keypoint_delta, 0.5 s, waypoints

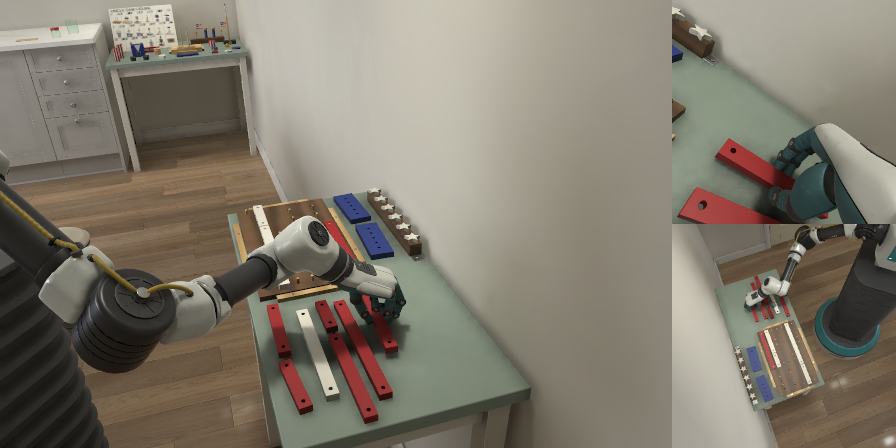R 51 637 786, 11 99 2, 98 -11 19, 17, tips 15 31 124, 24 62 126, 6 63 125, -9 40 59, -21 40 53. Base. Camera 663, -2 49 87, 100 4 0

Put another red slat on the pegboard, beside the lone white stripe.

R465459564510499502481503497t502521493i498487496m500490496r499501498l500501498 B500500500
